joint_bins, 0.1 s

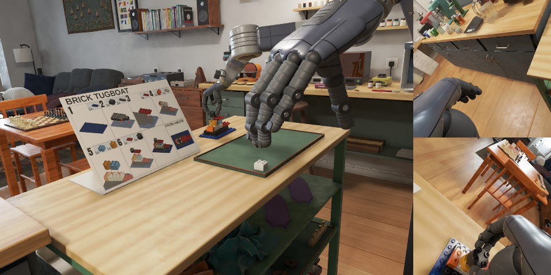R joints 27 84 103 73 -54 -56 -66, 372 -687 104, 0 0 -100, 65 -76 0, 25, tips 15 27 124, 23 67 125, 6 67 125, -10 43 56, -22 42 51. L joints 25 57 -13 98 22 -115 2, 535 284 296, 0 0 -100, -100 0 0, 96, tips 15 12 123, 21 -106 124, 4 -106 125, -13 -107 122, -28 -104 102. Torso joints 640. Base. Camera 731 606 396, -23 -93 -29, -96 26 -6

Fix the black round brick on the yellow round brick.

128 127 128 127 128 129 129 27 128 128 128 128 128 128 128 128 128 128 128 128 128 128 128 128 128 128 128 128 128 128 255 128 128 128 128 128 128 128 128 128 128 128 128 128 128 128 128 128 128 128
